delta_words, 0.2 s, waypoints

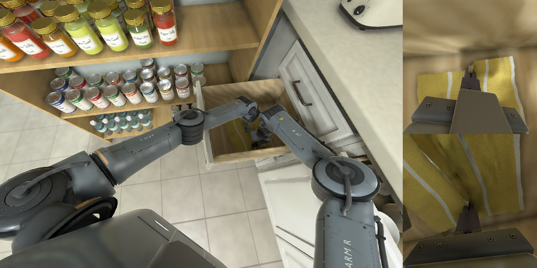R 305 742 221, 1 99 -14, 100 0 6, 2. L 249 738 425, 7 86 51, 99 0 -14, 2. Base. Head 31 69. Camera 1208, 0 93 36, 100 0 0

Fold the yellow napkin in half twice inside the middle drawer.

R left 1 down 2 near 1 tipaway 0 open 3 L left 2 down 3 near 1 tipaway 0 open 3 B500500500
